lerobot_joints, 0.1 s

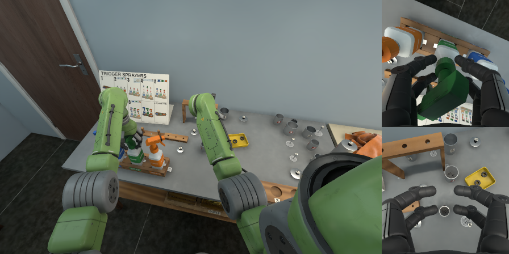R joints 5 -13 85 34 130 93 -79, 622 -339 201, 41 -40 -82, -70 -71 0, 25, tips 18 -21 131, 18 21 131, -18 21 131, -18 -21 131. L joints -16 37 35 31 47 -130 -43, 638 41 174, 0 0 -100, 26 96 0, 29, tips 19 23 147, 18 -23 147, -18 -23 146, -18 23 147. Torso joints 759. Base. Head -22 48. Camera 108 -30 804, 62 -25 -74, -37 -93 0
{"right_j1.pos": 5.2, "right_j2.pos": -12.8, "right_j3.pos": 84.6, "right_j4.pos": 33.5, "right_j5.pos": 130.4, "right_j6.pos": 92.8, "right_j7.pos": -79.1, "right_grip.pos": 20, "right_thumb_x.pos": 18.4, "right_thumb_y.pos": -20.7, "right_thumb_z.pos": 130.6, "right_index_x.pos": 18.4, "right_index_y.pos": 20.7, "right_index_z.pos": 130.7, "right_middle_x.pos": -18.4, "right_middle_y.pos": 20.7, "right_middle_z.pos": 130.8, "right_ring_x.pos": -18.4, "right_ring_y.pos": -20.9, "right_ring_z.pos": 130.7, "left_j1.pos": -15.7, "left_j2.pos": 36.8, "left_j3.pos": 35.1, "left_j4.pos": 31.3, "left_j5.pos": 46.6, "left_j6.pos": -129.7, "left_j7.pos": -42.7, "left_grip.pos": 23, "left_thumb_x.pos": 18.6, "left_thumb_y.pos": 22.7, "left_thumb_z.pos": 146.6, "left_index_x.pos": 18.4, "left_index_y.pos": -22.5, "left_index_z.pos": 146.7, "left_middle_x.pos": -18.4, "left_middle_y.pos": -23.1, "left_middle_z.pos": 146.4, "left_ring_x.pos": -18.4, "left_ring_y.pos": 22.6, "left_ring_z.pos": 146.6, "t1.pos": 758.9, "forward.pos": 0.0, "left.pos": 0.0, "turn_left.pos": 0.0, "pan.pos": -21.9, "tilt.pos": 47.8}

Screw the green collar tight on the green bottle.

{"right_j1.pos": 5.2, "right_j2.pos": -12.8, "right_j3.pos": 84.6, "right_j4.pos": 33.5, "right_j5.pos": 130.4, "right_j6.pos": 92.8, "right_j7.pos": -79.1, "right_grip.pos": 20, "right_thumb_x.pos": 18.4, "right_thumb_y.pos": -21.0, "right_thumb_z.pos": 130.6, "right_index_x.pos": 18.4, "right_index_y.pos": 20.8, "right_index_z.pos": 130.6, "right_middle_x.pos": -18.4, "right_middle_y.pos": 21.1, "right_middle_z.pos": 130.8, "right_ring_x.pos": -18.4, "right_ring_y.pos": -21.0, "right_ring_z.pos": 130.9, "left_j1.pos": -15.7, "left_j2.pos": 36.0, "left_j3.pos": 39.4, "left_j4.pos": 26.2, "left_j5.pos": 44.7, "left_j6.pos": -126.7, "left_j7.pos": -16.2, "left_grip.pos": 24, "left_thumb_x.pos": 18.6, "left_thumb_y.pos": 22.5, "left_thumb_z.pos": 146.7, "left_index_x.pos": 18.4, "left_index_y.pos": -22.6, "left_index_z.pos": 146.8, "left_middle_x.pos": -18.4, "left_middle_y.pos": -23.5, "left_middle_z.pos": 146.5, "left_ring_x.pos": -18.4, "left_ring_y.pos": 22.6, "left_ring_z.pos": 146.7, "t1.pos": 758.9, "forward.pos": 0.1, "left.pos": 0.0, "turn_left.pos": 0.0, "pan.pos": -21.8, "tilt.pos": 47.8}
